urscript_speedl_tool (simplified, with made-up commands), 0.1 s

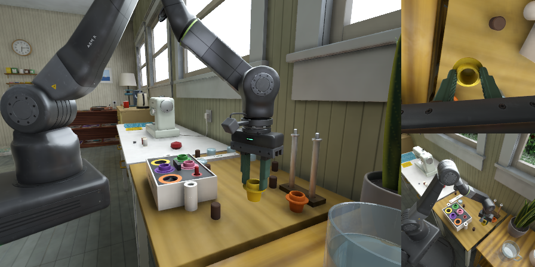R 126 204 458, 0 100 0, -68 0 73, 37. Base. Camera 298, 0 19 98, 100 1 0

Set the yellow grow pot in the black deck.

speedl(in_tool([0.020, 0.185, -0.148, 0.03, -0.05, -0.17]), a=5)
rq_move(178)
set_base([0.000, 0.000, 0.00])
